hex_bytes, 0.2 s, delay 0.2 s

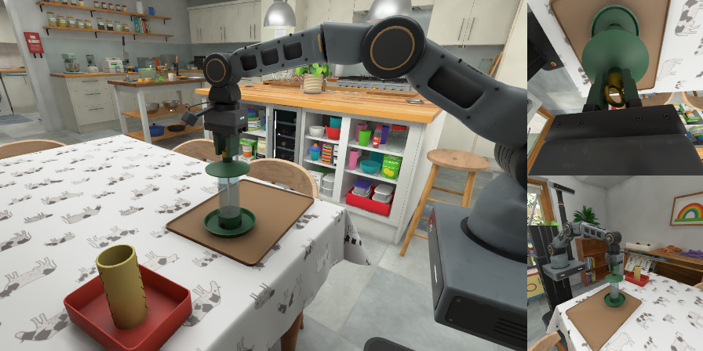R -90 217 654, -1 100 0, -85 0 53, 24. Camera 444, 0 40 92, 100 -1 0

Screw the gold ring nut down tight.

8037FC82C800800800D7E
